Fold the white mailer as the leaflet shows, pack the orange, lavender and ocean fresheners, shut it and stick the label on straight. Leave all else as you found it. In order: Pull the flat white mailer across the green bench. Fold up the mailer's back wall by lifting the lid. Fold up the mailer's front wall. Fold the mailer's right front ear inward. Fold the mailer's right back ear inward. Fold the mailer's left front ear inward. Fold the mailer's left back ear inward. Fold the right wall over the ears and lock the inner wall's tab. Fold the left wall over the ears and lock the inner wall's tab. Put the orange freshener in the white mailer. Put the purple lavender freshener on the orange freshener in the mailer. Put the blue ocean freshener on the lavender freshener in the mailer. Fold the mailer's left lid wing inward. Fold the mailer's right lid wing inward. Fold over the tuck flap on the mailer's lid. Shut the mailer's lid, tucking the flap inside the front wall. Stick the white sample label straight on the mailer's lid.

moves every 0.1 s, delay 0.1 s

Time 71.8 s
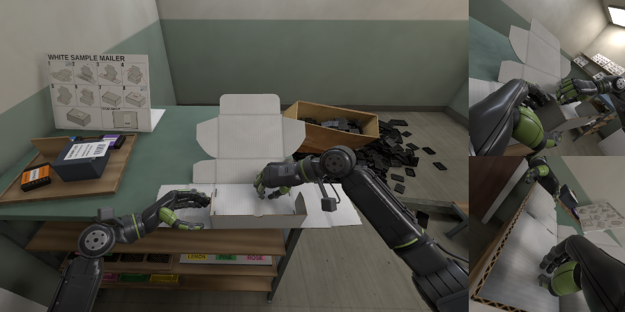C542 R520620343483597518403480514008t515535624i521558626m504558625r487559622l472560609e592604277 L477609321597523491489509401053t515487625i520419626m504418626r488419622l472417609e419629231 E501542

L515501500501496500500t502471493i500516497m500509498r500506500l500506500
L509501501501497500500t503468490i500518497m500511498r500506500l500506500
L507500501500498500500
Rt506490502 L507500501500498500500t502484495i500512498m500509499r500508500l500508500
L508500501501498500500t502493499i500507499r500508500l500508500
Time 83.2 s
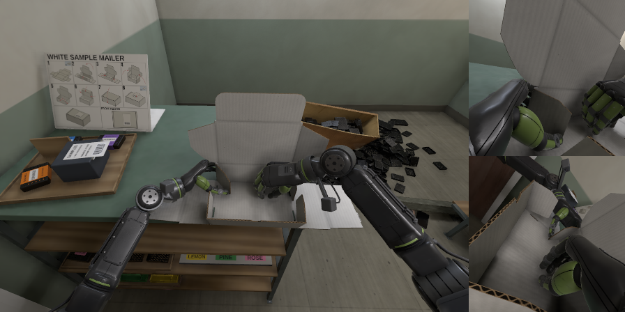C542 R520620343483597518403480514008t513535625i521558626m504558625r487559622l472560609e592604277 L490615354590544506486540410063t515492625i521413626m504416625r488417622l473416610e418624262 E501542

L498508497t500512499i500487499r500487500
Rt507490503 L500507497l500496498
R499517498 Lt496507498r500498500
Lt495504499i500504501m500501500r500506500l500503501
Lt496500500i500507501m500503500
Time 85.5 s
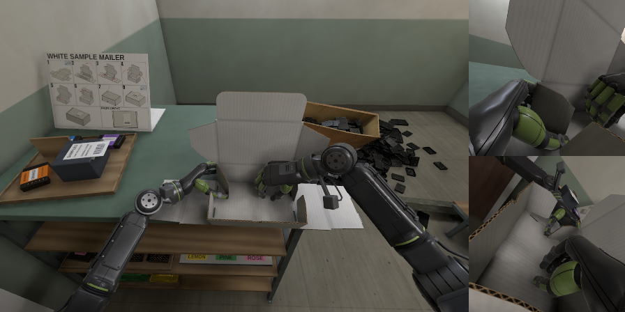C542 R521619342484597516403481514017t521527626i521560626m504560625r487560622l472562609e592603277 L489618353590544507487540409079t525498625i521402626m504405625r488409622l473409609e418624259 E501542

R509443491503504506500t495474498i500527500m500523501r500524501l498527499
R515444485507507513500t494488498i500521499m500517500l500521498
R527454479509509517500m500511499r500510499 L503507497
R538465474510511519500m500507500
R542480474510510517500t499501500i500501500m500504500
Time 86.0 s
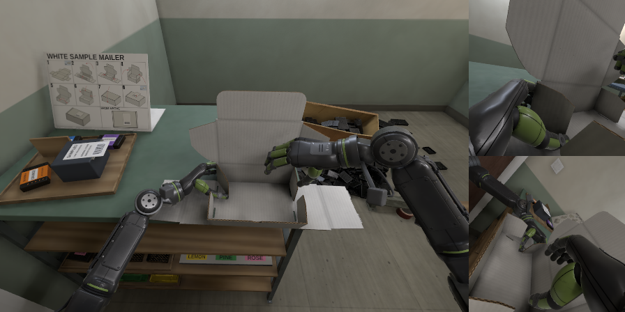C542 R530591335467590530411460521073t516502624i521591625m504589625r487589622l472593608e602598271 L489618353590544507487540409079t526498625i521402626m504405625r488409622l473409608e418624259 E501542

R542493476509509515500 L503506498
R541500478508508515500 Lt489506499
R541503477508509515500 L502507498
R543506476509509516500
R543514472509510516500
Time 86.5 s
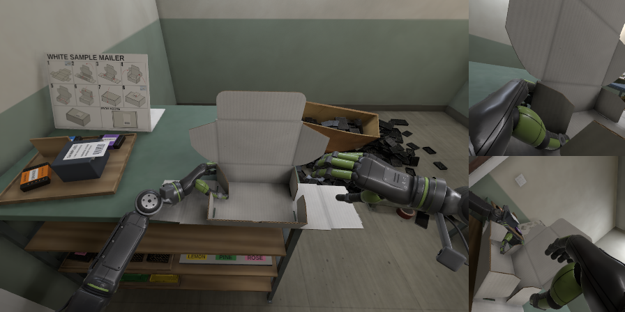C542 R552587322451570552431432526074t515502624i521591625m504592625r487591621l472593608e609606235 L489618354590544507487540409079t526498625i521402626m504405625r488409622l473409608e418624260 E501542

R541525467510511517500
R536533464510511518500
R532539463510512519500 L502508499
R526545468510512519500e436514470
R521553476511511519500e446511487 L502507499
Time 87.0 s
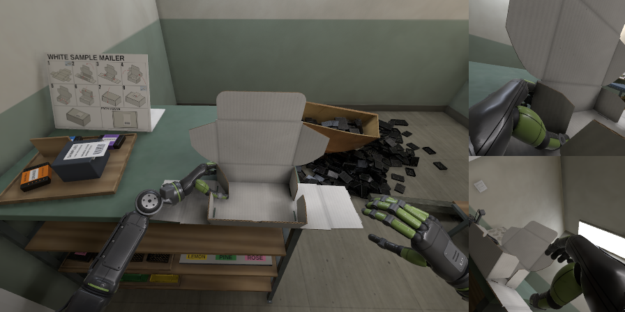C542 R572602304445539574464409521074t515502624i521591625m504592625r487591621l472593608e578622206 L489619354590544507487541410078t526497625i521402626m504405625r488409622l473409608e418624260 E501542

R515559490511511519500e453512506 L502507499
R507562503510511519500e460513523 L502508499
R500561513507508514500e477512531
R497560519503504506500e496510534
R495544531e507508536
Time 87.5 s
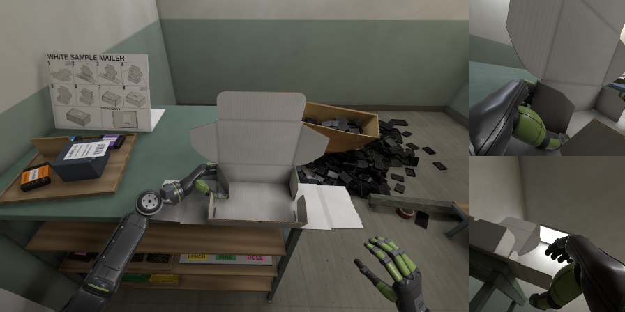C542 R577633303453508588496400507074t515502624i521591625m504592625r487591621l472593608e555629211 L489619354590544507487540409078t527497625i521402626m504405625r488409622l473409608e418624260 E501542

R491523546e507505539
R491509540e504503530
R496503519e502501512
hold
hold
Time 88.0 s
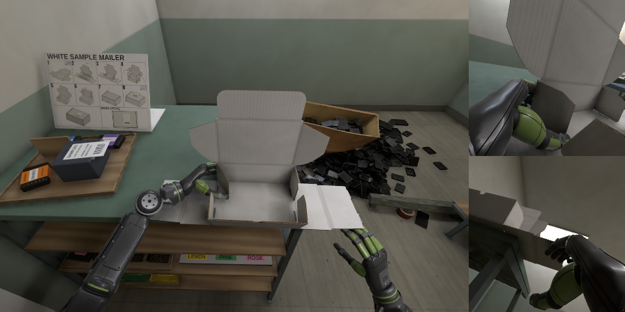C542 R574642319453508588496400507074t515502624i521591625m504592625r487591621l472593608e558631227 L489619354590544507487540409078t527497625i521402626m504405625r488409622l473409608e418624259 E501542

hold
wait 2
R501501500
hold
hold
R501497501
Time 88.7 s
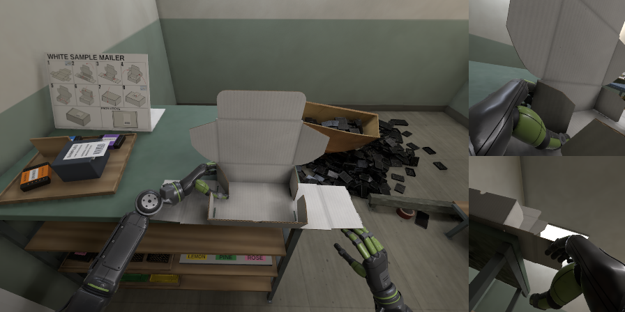C542 R574643319453509588496400508074t515502624i521591625m504592625r487591621l472593608e558631227 L489619354590544507487540409078t527497625i521402626m504405625r488409622l473409608e418624260 E501542

R501487501499499500500 L502508499500500501500
R500477501498497499500 L502509499498500501500
R500473501498497499500 L502509499497500502500
R500472502498496499500 L503509499496500502500
R498471503497490498500 L502509499496500501500
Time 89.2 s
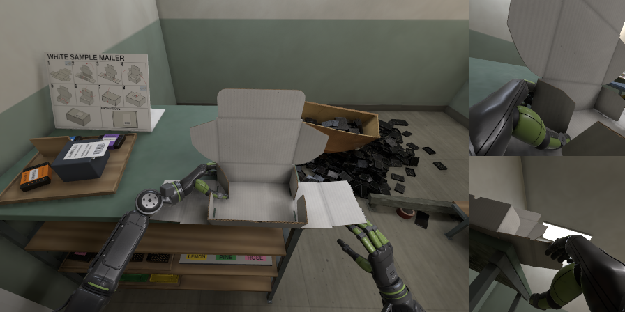C542 R574634319450511586494401510074t515502624i521591625m504591625r487591621l472593608e558631224 L489619354590544505487537408078t528497625i521402626m504405625r488409622l473409608e417624260 E501542

R496471504496485496500 L502509499497500501500
R496470505495482495500e535493504
R494471505494482497500e535492506
R489475503491486501500i500502500
R484478501488489505500
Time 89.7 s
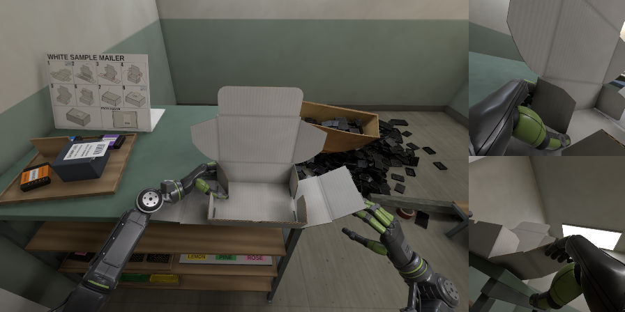C542 R571619321430521568485402515073t515502624i521589625m504591625r487591621l472593608e572629225 L489620354589545503487532406079t527498625i521402626m504405625r488409622l475408608e417623261 E501542

R482480499486490506500i500503500
R481480499486491506500
R481482498487494508500i500503500
R480484496487496509500
R479485495487497509500
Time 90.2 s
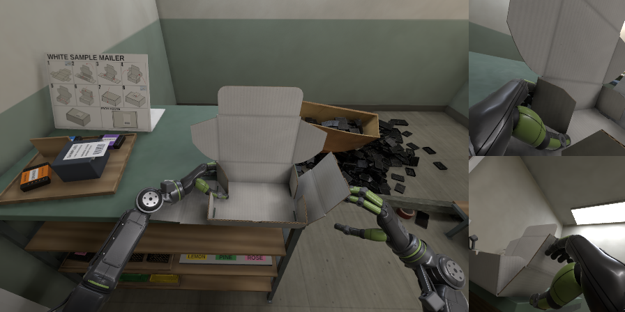C542 R561608320417527548492407537074t515502624i521591626m504591625r487591621l472593608e578626222 L489620354589545503487532406079t527498625i521402626m504405625r488409622l475408608e417623261 E501542

R480486495488498509500
R480489495491498508500
R478493495494499507500
R477494495495499507500e492500489
R476494495495499507500i501500500
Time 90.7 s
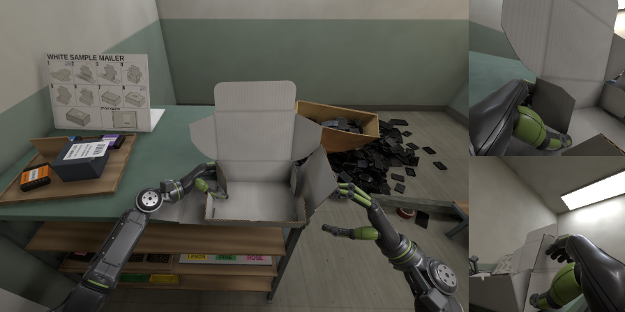C542 R551601317411521540505416554075t515502624i520593625m504591625r487591621l472593608e576626216 L488620354590544503487532406081t529499625i520401625m504405625r488409622l475408608e416623261 E501542

R477495498497500506500i501499500 L502508498502500501500
R477497502500500504500 L502507498503500501500
R479501513501498500500i501499500 L502507498504500501500
R481503522501495496500 L502507498504500501500
R485505520500494493500i500499500 L503506498504500501500
